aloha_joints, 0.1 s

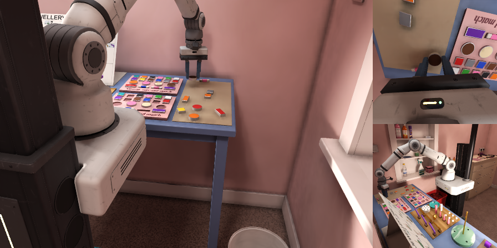R joints 13 55 75 0 50 -32, 700 -147 831, 0 0 -100, -32 95 0, 35. Torso joints 500. Base. Camera -483 -346 1229, 87 16 -47, 20 -98 2
[0.226, 0.967, 1.310, -0.001, 0.867, -0.554, 0.32, 0.500, 0.000, 0.000, 0.000]

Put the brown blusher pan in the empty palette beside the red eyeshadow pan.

[0.223, 0.855, 1.527, -0.001, 0.767, -0.552, 0.26, 0.499, 0.000, 0.000, 0.000]
